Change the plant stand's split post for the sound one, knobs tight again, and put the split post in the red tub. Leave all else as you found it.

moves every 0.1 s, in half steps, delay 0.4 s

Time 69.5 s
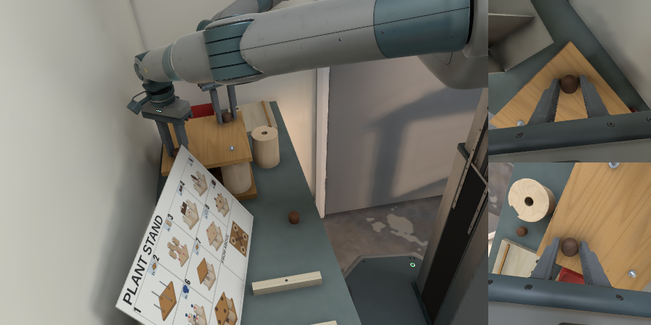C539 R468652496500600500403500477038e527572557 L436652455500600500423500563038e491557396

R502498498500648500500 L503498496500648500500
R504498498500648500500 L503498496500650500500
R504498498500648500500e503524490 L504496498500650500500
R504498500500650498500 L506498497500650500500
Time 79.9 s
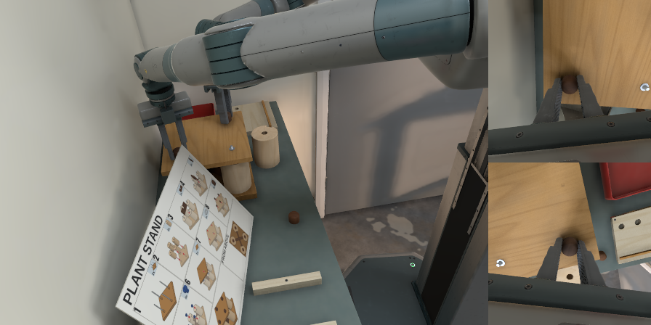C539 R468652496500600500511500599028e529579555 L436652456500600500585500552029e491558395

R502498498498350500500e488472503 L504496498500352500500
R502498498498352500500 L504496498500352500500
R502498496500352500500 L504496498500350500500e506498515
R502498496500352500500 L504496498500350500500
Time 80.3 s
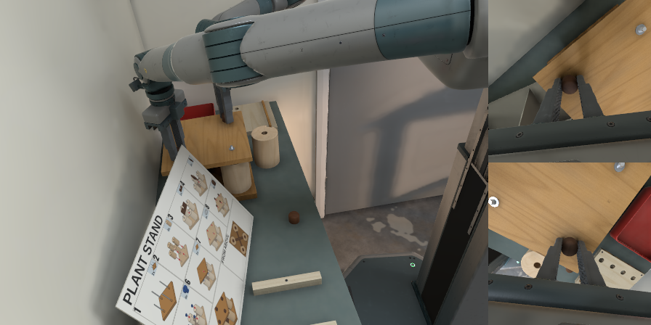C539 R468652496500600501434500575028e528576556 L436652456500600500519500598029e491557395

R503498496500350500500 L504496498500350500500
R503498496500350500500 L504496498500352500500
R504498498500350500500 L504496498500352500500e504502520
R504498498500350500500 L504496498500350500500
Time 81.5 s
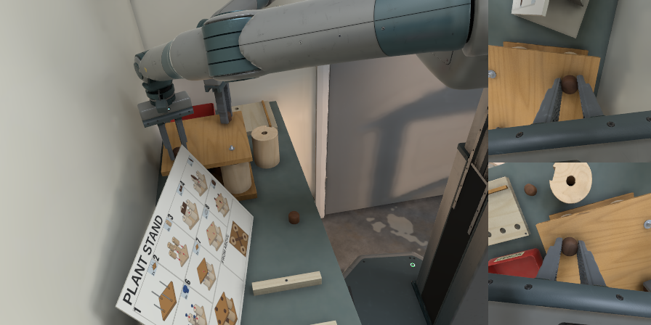C539 R468651496500600500475500403028e525567558 L436652455500600500408500461029e491555396

R502498498500632500500 L502496498500632500500
R502496498500646500500 L506498497500646500500e503510512
R502498498500648500500 L504498498500648500500
R502498498500648500500e503520494 L503498496500648500500
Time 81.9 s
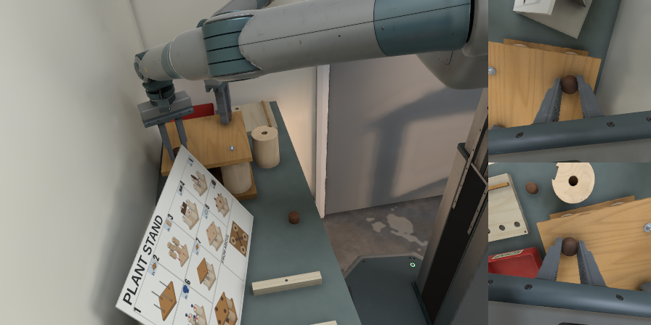C539 R468652496500600500467500406038e525567558 L436651455500600500405500469038e491556396

R502498498500648500500 L504496498500648500500
R502496498500650500500 L503498496500650500500
R502498498500650500500 L503498496500650500500e503508512
R504498498500650500500 L503498496500650500500
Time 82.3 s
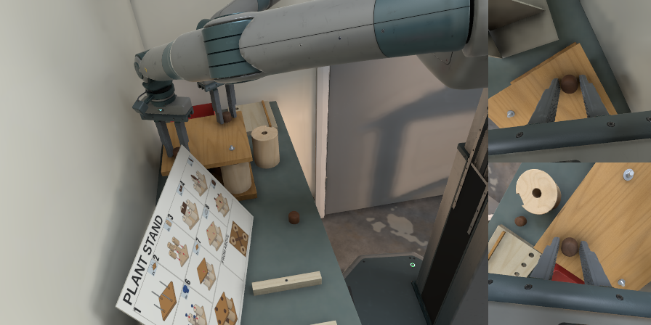C539 R468651496500600500409500458038e526570557 L436652456500600500411500546038e491556396

R502498498500648500500e503522492 L506496497500648500500
R504498498500648500500 L504496498500648500500
R502498500500648500500 L504496498500648500500
R502498498500650500500 L503498496500650500500e506510513
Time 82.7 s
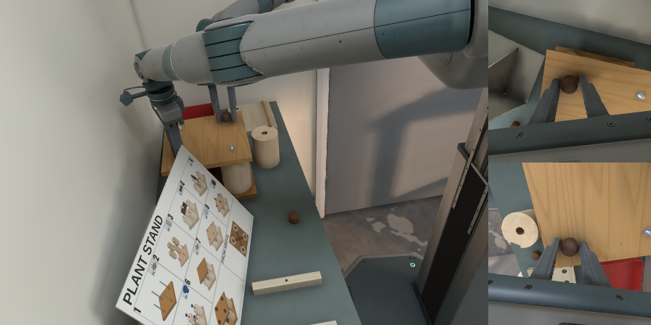C539 R468651496500600500408500539038e528574557 L436652455500600500474500597038e491557395

R502498500500650500500 L505498495500650500500
R502498498500650500500 L503498496500650500500
R502498500500648500500e505526487 L504496498500648500500
R504498498500648500500 L504498498500648500500
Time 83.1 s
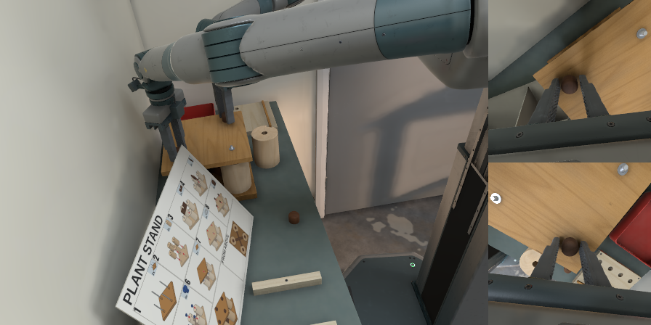C539 R468652496500600500466500594038e529578556 L436651456500600500553500585038e491558395

R504498498500628500462 L506498497500628502462
R504498498500548500500 L506498497500548502500e501502510
R502496498500460500500 L503496496500460502500
R502496498500390500500 L503496496500392500500
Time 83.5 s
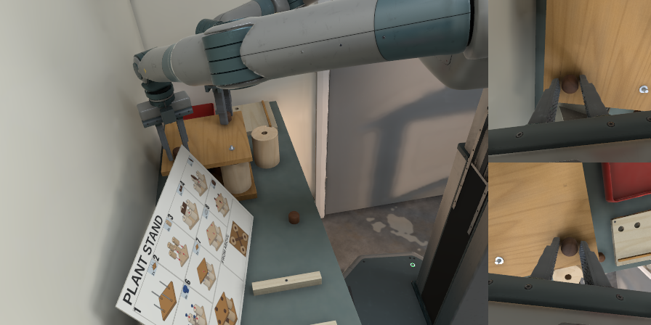C539 R468651496500600500546500589038e530582555 L436651455500600500598499518038e491558395

R502496498500362500500 L503496496500362500500
R502496498500352500500e485468506 L503496496500352500500e506500513
R502496498500352500500 L503496496500350500500
R502496498500350500500 L504496498500350500500
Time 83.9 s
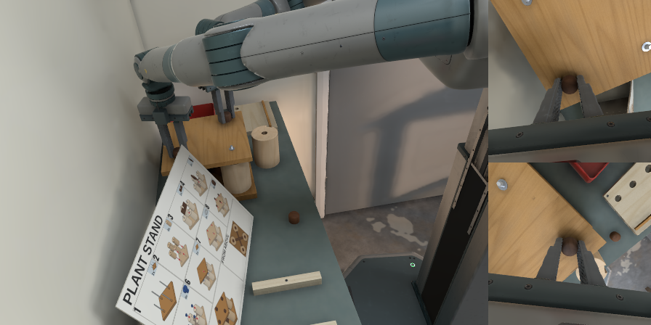C539 R468652496500600500565500576028e530583554 L436652456500600500600500494029e491558395

R502496498500352500500 L504496498500350500500
R502496498500350500500 L504496498500352500500e506500515
R502496498500352500500 L504496498500352500500
R502496498500350500500 L504496498500352500500
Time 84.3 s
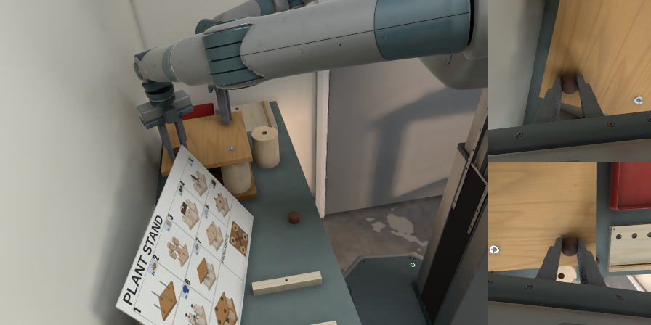C539 R468652496500600500490500600028e529578556 L436652456500600500573500568029e491557395

R502496498500352500500e488474503 L504496498500350500500
R502496496500350500500 L504496498500350500500
R502496496500350500500 L504496498500350500500e504500520
R503496496500350500500 L504496498500350500500
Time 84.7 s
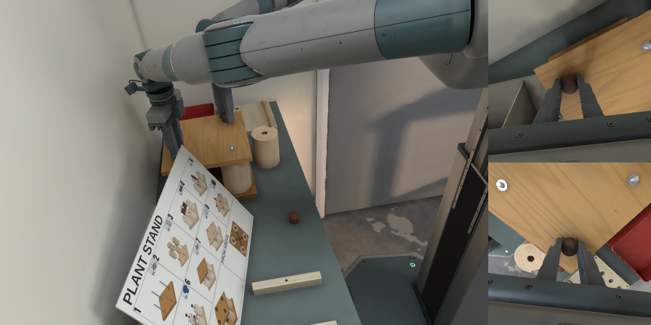C539 R468651496500600500420500560028e528574557 L436652455500600500499500600029e491557395

R503496496500350500500 L504496498500350500500
R503496496500352500500 L504496498500352500500
R503496496500352500500 L504496498500352500500e506502517
R504496498500364500500 L504496498500364500500
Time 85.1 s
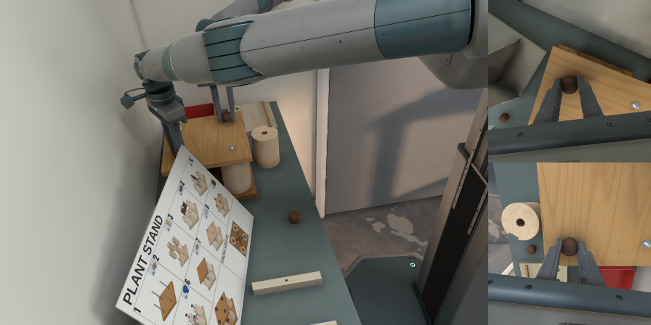C539 R468651496500600500402500482028e526570557 L436652455500600500425500567029e491556395

R504496498500406500500 L504496498500406500500
R504496498500450500500 L504496498500450500500
L504496498500482500500
hold
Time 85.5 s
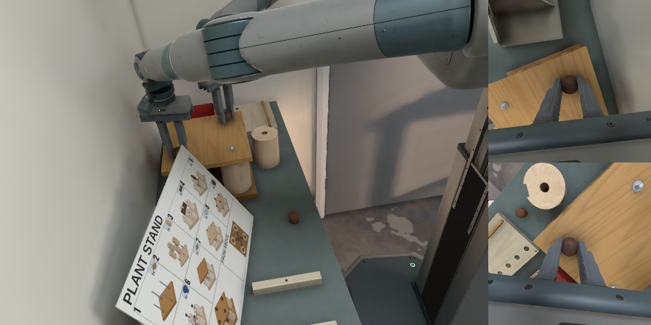C539 R468651496500600500447500415028e525567558 L436651455500600500400500491029e491555395

hold
R504496498500546500510e498502496 L504496498500546500510
R504496498500592500500 L504496498500594500509
R502498498500632500500 L504496498500632500500
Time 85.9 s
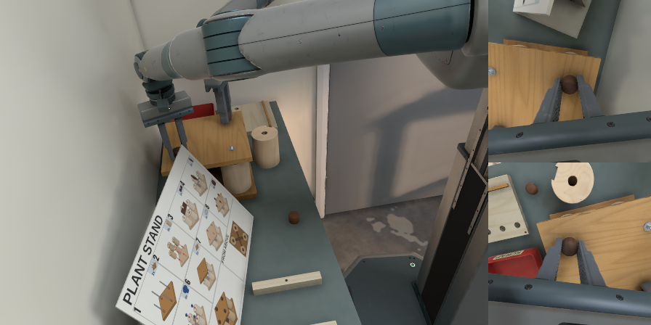C539 R468651496500600500476500403028e525566558 L436651455500600500408500460029e491555396

R502500498500644500500 L504498498500644500500e505512511
R502500498500648500500 L503498496500648500500
R502498498500648500500e503520496 L503498496500648500500
R504496498500650500500 L503496496500650500500
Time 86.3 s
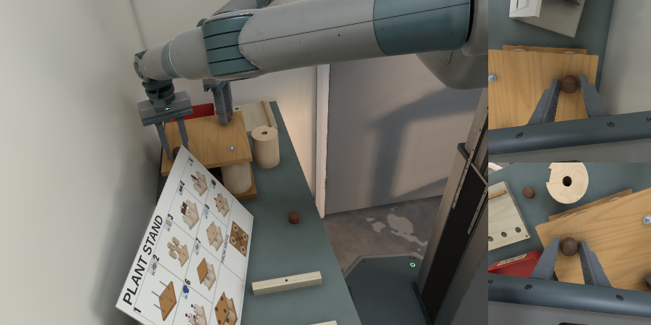C539 R468651496500600500450500413038e525567558 L436651456500600500401500487038e491556396

R502496498500650500500 L504496498500650500500e505508511
R502498498500650500500 L504496498500650500500
R502498500500648500500 L504496498500648500500
R504498500500648500500 L504498498500648500500
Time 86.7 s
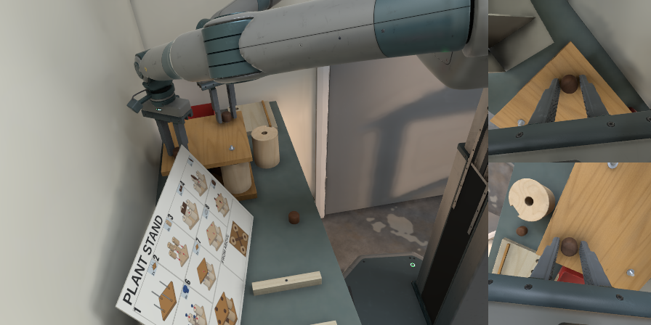C539 R468651496500600500403500477038e526571557 L436651456500600500423500563038e491556395

R504498498500648500500 L503498496500648500500e505508509
R502498498500650500500 L503498496500650500500
R502498498500650500500e503524490 L503496496500650500500
R502498498500650500500 L504496498500650500500
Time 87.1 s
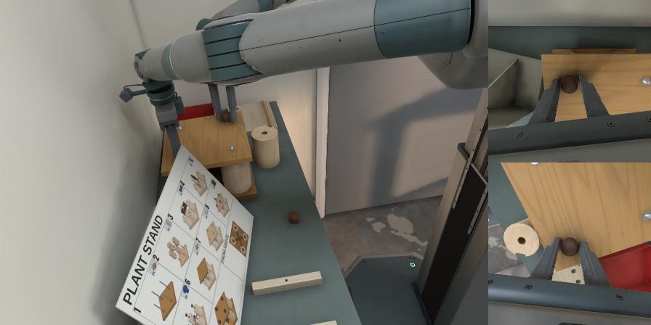C539 R468651496500600500418500557038e528575557 L436651456500600500495500600038e491557395

R502498498500648500500 L504498498500648500500
R502498498500648500500 L504498498500648500500e508506515
R504498498500648500500 L506498497500648500500
R504498498500628500462 L504496498500628502462
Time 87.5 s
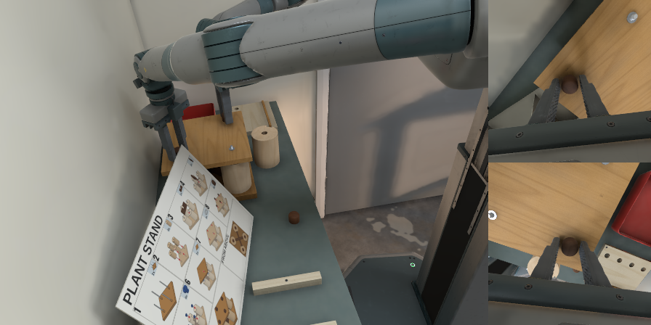C539 R468651496500600500486500599038e529579556 L436651455500600500570500571038e491557395

R504498498500548500500 L504496498500548502500
R502498498500460500500e492488501 L503498496500460502500
R502498498500392500500 L503498496500392500500
R502498498500362500500 L503498496500362500500e505500511
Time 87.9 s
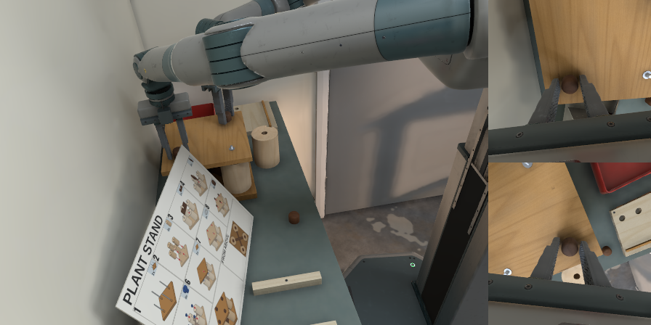C539 R468651496500600500563500577038e531584554 L436651456500600500600500497036e491558395

R502498498500352500500 L503498496500352500500
R502496498500350500500 L503498496500352500500
R502498498500350500500 L503498496500352500500
R502498498500352500500 L504498498500352500500e506500513
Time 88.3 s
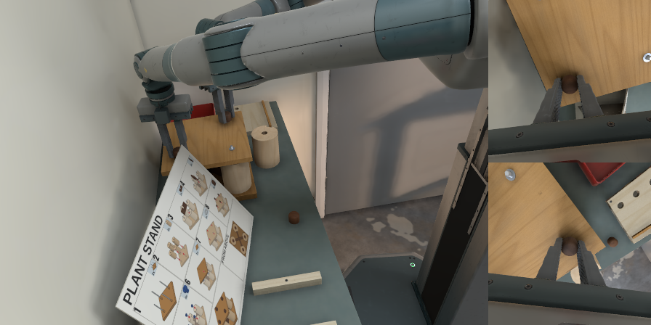C539 R468651496500600500550500587028e530581555 L436651456500600500599500513029e491558395

R502498498500352500500 L504498498500350500500
R502498498500352500500 L504498498500350500500
R502498498500350500500e486470504 L504498498500350500500
R502498496500350500500 L504498498500350500500
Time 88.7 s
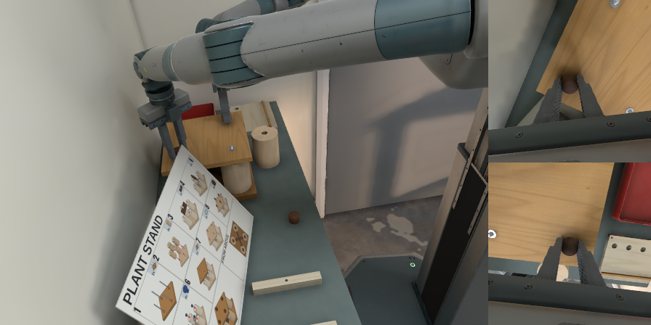C539 R468651496500600500470500595028e529577556 L436651456500600500558500582029e491557395

R502498496500350500500 L504498498500350500500e506500513
R502498496500350500500 L504498498500350500500
R502498496500350500500 L504498498500352500500
R503498496500350500500 L504498498500352500500e506502517
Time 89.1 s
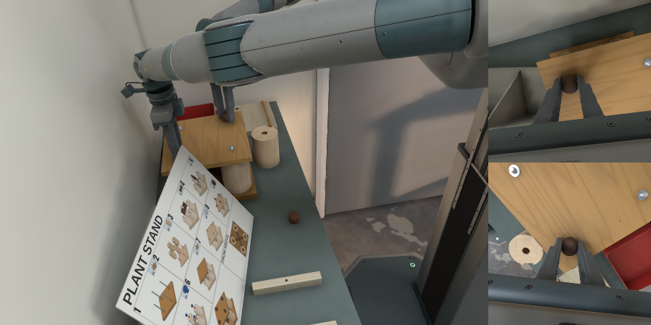C539 R468651497500600500409500543028e527572557 L436651455500600500478500598029e491557395

R503498496500352500500 L504498498500352500500
R503498496500352500500 L504498498500350500500
R503498496500364500500 L504498498500364500500
R503498496500406500500 L504498498500406500500
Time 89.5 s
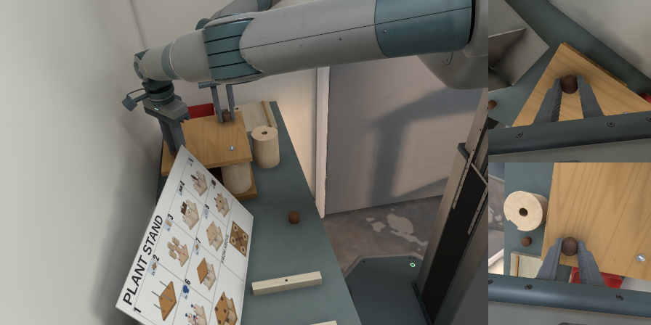C539 R468651497500600500408500462028e526569557 L436651455500600500413500550029e491556395

R503498496500450500500 L504498498500450500500
hold
hold
hold
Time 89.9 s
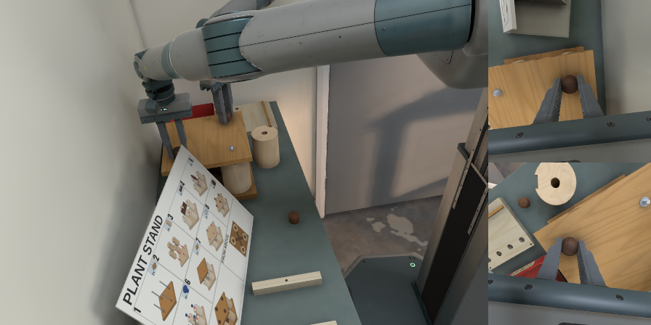C539 R468651496500600500463500407028e524566558 L436651455500600500404500473029e491556395

R504498498498546500510 L504498498500546500510e504504520
R504498498498592500500 L504498498500592500509
R504498498500632500500e504516498 L502498498500632500500
R502496500500644500500 L504496498500644500500
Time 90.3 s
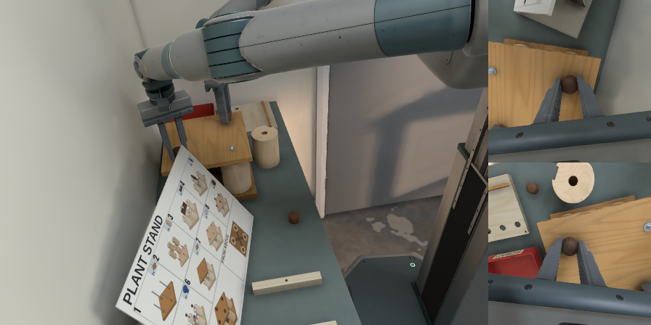C539 R468651496500600500476500403028e524566558 L436651455500600500408500460029e491556395

R502496498502648500500 L503496496500648500500
R502498498500648500500 L503496496500648500500e503510512
R502498498500650500500 L503496496500650500500
R504498498500650500500 L504498498500650500500
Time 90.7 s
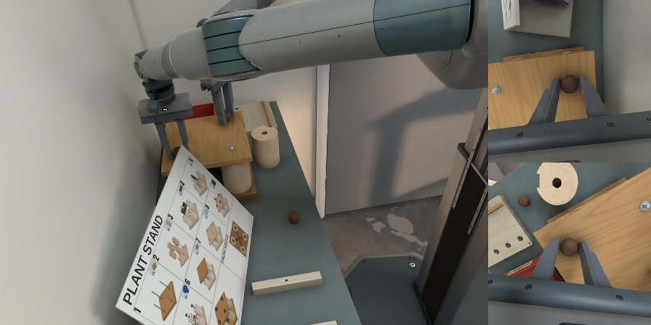C539 R468651496500600499434500425038e525568558 L436651456500600500400500507038e491556395

R502498498500650500500 L504498498500650500500e505508511
R502498498502648500500 L504498498500648500500
R502498498500648500500e503520492 L503496496500648500500
R504498498500648500500 L504496498500648500500
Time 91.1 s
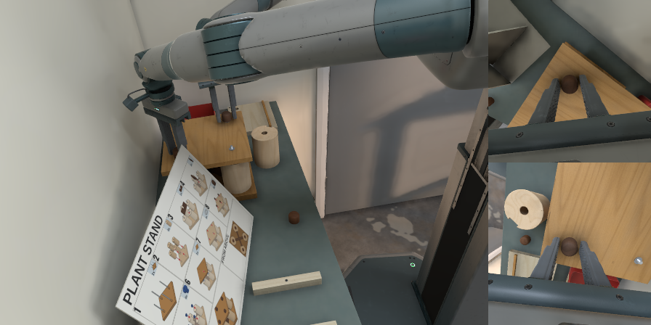C539 R468651496500600500400500498038e527572557 L436651455500600500437500578038e491556395

R502496498500650500500 L503498496500650500500
R502498498500650500500 L504498498500650500500e507510511
R502498500500650500500 L504498498500650500500
R504498500500648500500 L504498498500648500500
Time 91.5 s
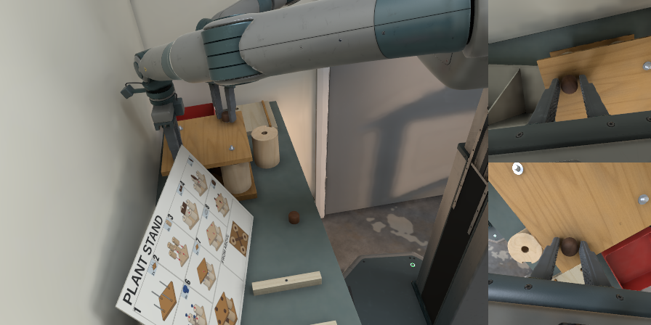C539 R468651496500600500431500572038e528575557 L436651456500600500515500599038e491557395

R504498500500648500500e505526489 L504496498500648500500e508506513
R504498498500648500500 L506498497500648500500
R502498498500628500462 L504496498500628500462
R502498496500548500500 L503498496500550502500
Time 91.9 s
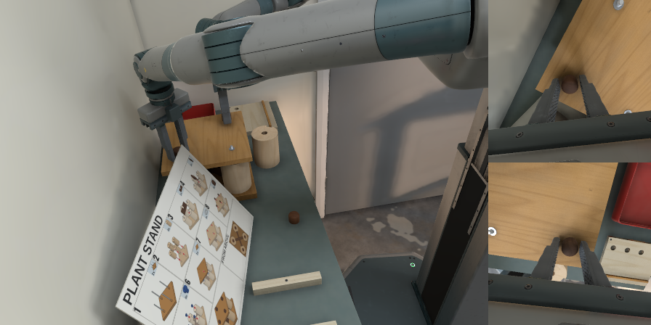C539 R468651496500600500507500600038e530580555 L436651456500600500583500555038e491558395

R502498498500460500500 L503498496500460502500e503502508
R502498498500392500500 L503498496500392502500
R502498498500362500500 L503498496500360500500
R502498498500352500500 L503496496500352500500e503500512
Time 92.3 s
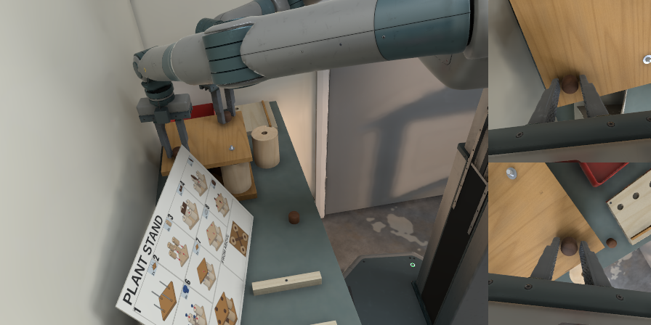C539 R468651496500600500575500567028e531584554 L436651456501600500598499482029e491558395

R502498498500350500500 L503496496500350500500
R502498498500350500500e487470506 L503498496500352500500
R502498498500352500500 L504498498500352500500
R502498498500352500500 L504498498500352500500
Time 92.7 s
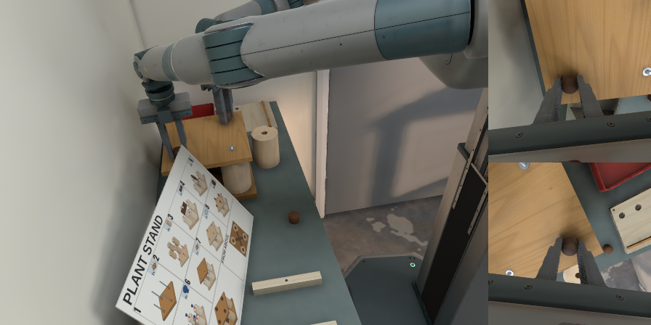C539 R468651496500600500531500595028e530580555 L436651456500600500594500533029e491558395

R502498498500352500500 L504498498500350500500e506500513
R502498496500350500500 L504498498500350500500
R502498496500350500500 L504498498500350500500
R502498496500350500500e488474501 L504498498500350500500
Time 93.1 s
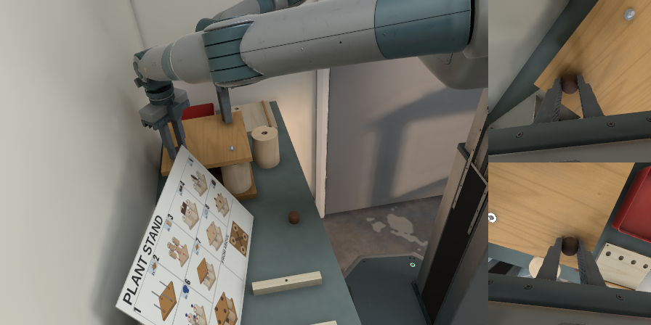C539 R468651496500600500451500587028e528576556 L436651456500600500540500592029e491557395

R502498496500350500500 L504498498500350500500
R502496496500350500500 L504496498500352500500e504500518
R503494496500352500500 L504494498500352500500
R503494496500352500500 L504494498500352500500
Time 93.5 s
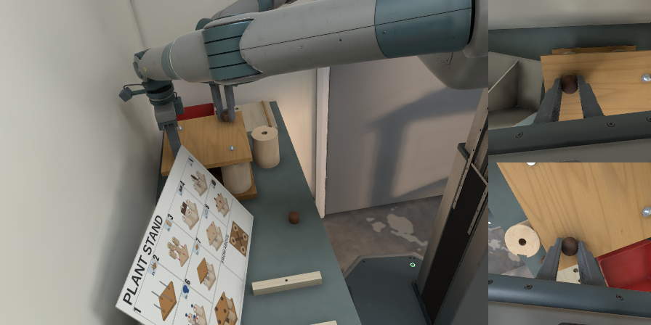C539 R468651497500600500403500523028e527572557 L436651455500600500459500591029e491556395

R503492496500352500500 L504492498500350500500
R504492498498364500500 L504492498500364500500e506498515
R504492498498406500500 L504492498500406500500
R504494498500450500500 L504492498500450500500
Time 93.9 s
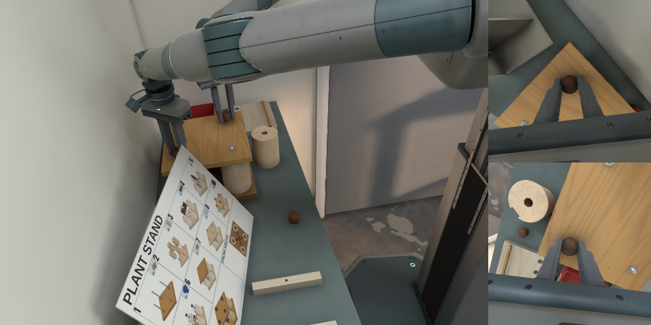C539 R468651496500600500417500444028e525568558 L436651455500600500405500531029e491555395

R504496498500482500500
hold
hold
R504492498 L504484498
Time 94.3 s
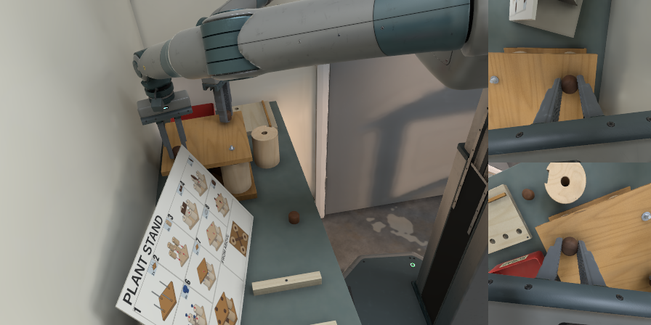C539 R468650496500600499472499404028e525565558 L436650455500600500407500464029e491554396

R504486498 L504470498
R504474498 L503450496
R502468498 L507440493500506502500
R506470499500506500500 L520446485500526500500
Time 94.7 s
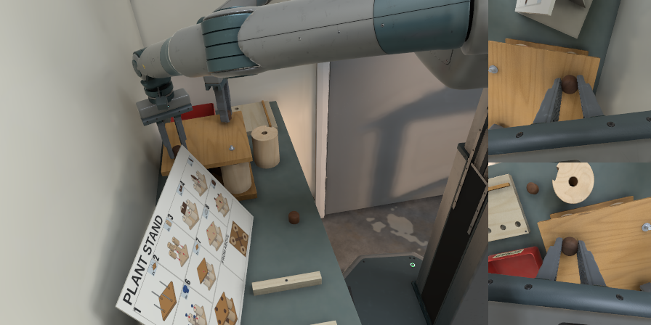C539 R468650496500600500476500403028e525565558 L436650455501600499408500460029e491554396

R510478501500512500500 L535460476500550500500
R521488504500526500500 L554482461500582498500e480472432
R531498506500538500500 L567498452500608498500e482476418
R544506511502554500500 L580512444500626498500e484486413
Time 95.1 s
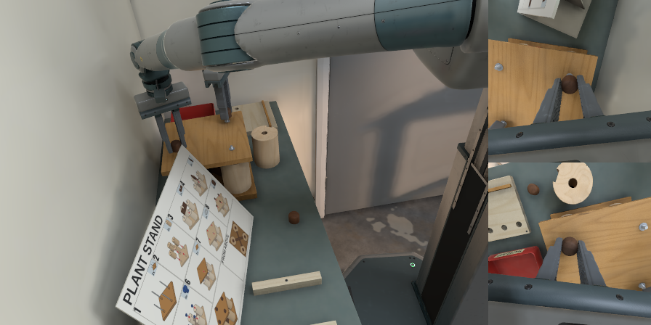C539 R468647496500600499476499403028e525564559 L436643455500600500408500461029e488548392

R552512514502568500500 L584520442500636498500e488490417
R560518517500578500500 L588526441500638498500e491498423
R567524518500584500500e544512527 L588530441500640498500e491504427
R569528520500588500500e546512529 L586532441500638498500e496508432
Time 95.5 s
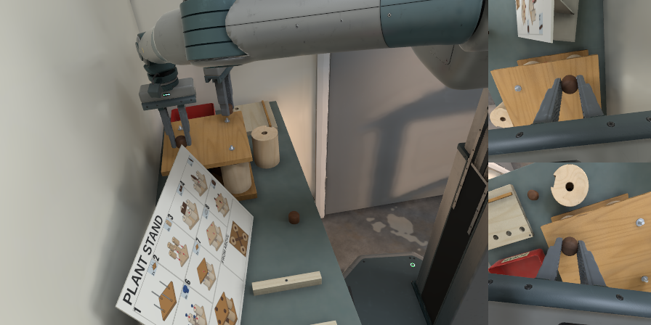C539 R471645497500600499462499408028e528564561 L444640450499600500400500506029e485542379

R571528520500590498500 L586532441500638498500e498512436
R571530520500590498500 L586534441500638498500e499510446
R569532520500590498500 L585534439500640498500e501510445
R569536520500590500500 L586536441500640500500e502508451
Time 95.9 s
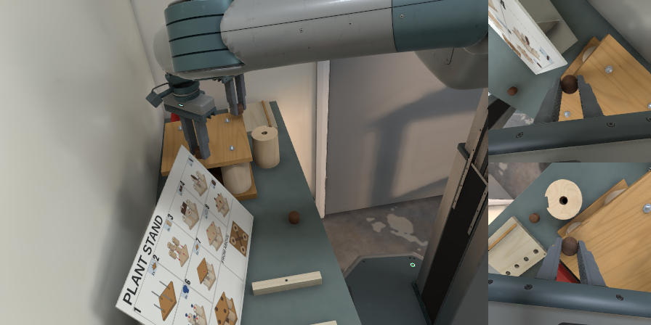C539 R481648500500600500427499432028e535566566 L457645441499600500433499574029e483541366

R569538520500590500500 L585536439500640500500e503508455
R569544520500590500500 L586538441500640500500e502502466
R569550520500590500500 L583538440498638500500
R564562516500584500500 L584542442498638498500
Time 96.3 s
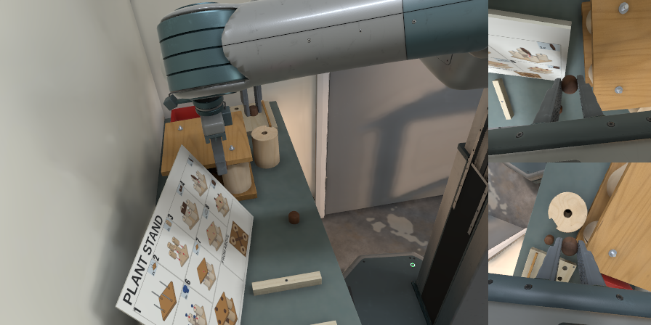C539 R492654504500600500403500476028e543568570 L470650432500600500504500600029e483542356

R556570515502574500500 L584544442498638498500e506526467
R544576511502556500500 L586552441500640498500e509544459
R529580507502538500500 L586560441500638500500e513562456
R518584502500520500500 L578572444500626500500e517578456
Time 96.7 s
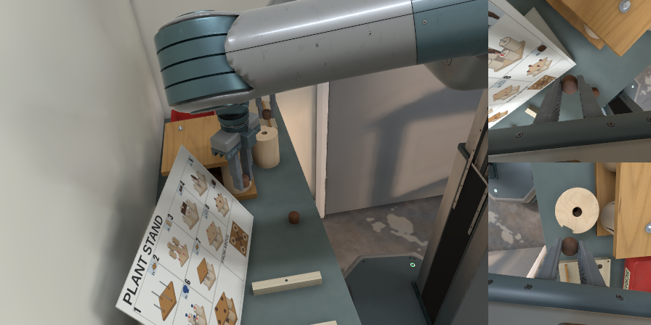C539 R502661507500600500403500525028e552571574 L484657422499600500573500569029e484543350

R510584499 L569578453500610500500e525598453
R504578500 L547588468500576500500e529608460
R502568500 L528596481500544500500e530604478
R502554500 L511596491e524584499
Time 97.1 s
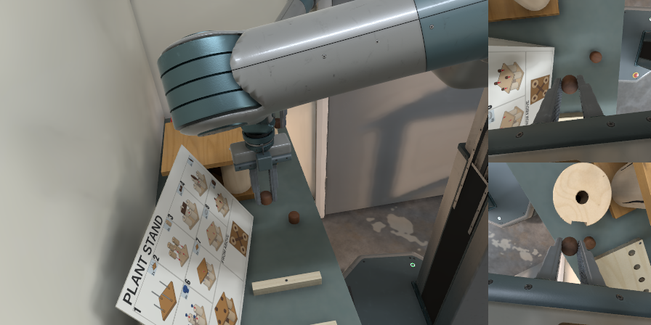C539 R509674509500600500416500554028e555577573 L497666413500600500600500498029e486551343

R502540498 L505588495e519568510
R502528498 L504568498e517554506
R502518498 L502546498e518548498
R502510498 L502524498e513532494
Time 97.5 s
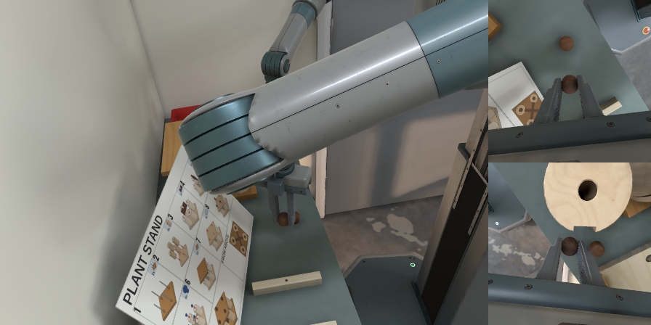C539 R510687509500600500417500556028e555582570 L504680408501600500591499458029e490567339

Le508516497
hold
L502500500500502500500
hold
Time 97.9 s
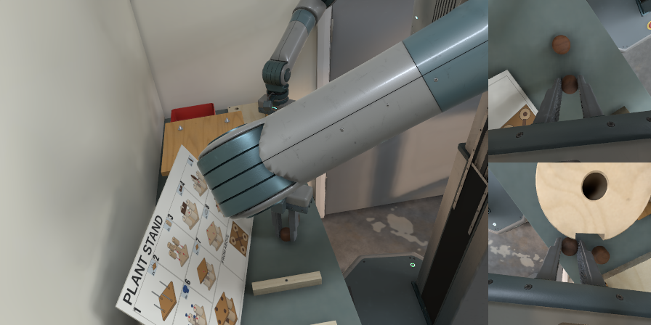C539 R510692509500600500417500555028e555584569 L505691408500600500590499456029e493575339

hold
hold
R502496498500500500518 L502498498500500500517
hold
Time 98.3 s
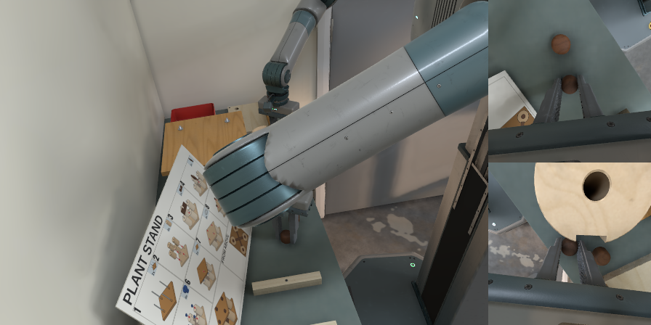C539 R510692509500600500417500555028e555584569 L504692408500600500590500456029e493576339

hold
hold
R502490498 L502492498
R502478498 L502480498
